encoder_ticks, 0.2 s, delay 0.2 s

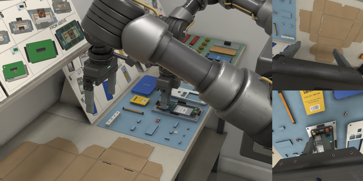R joints 103 27 -122 113 -62 1 -9, 474 -210 32, 0 0 -100, 3 -100 0, 28. L joints 120 17 -114 96 -73 27 167, 538 147 215, 0 0 -100, 0 100 0, 110. Torso joints 702. Base. Camera 17 1048 823, 36 -79 -49, -90 -43 4
3218,2357,662,3334,1345,2055,1945,28,3413,2239,754,3141,1221,2355,3952,110,702,0,0,2048

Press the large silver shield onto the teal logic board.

3219,2359,663,3340,1344,2054,1948,28,3413,2239,754,3141,1221,2355,3952,110,702,0,0,2048
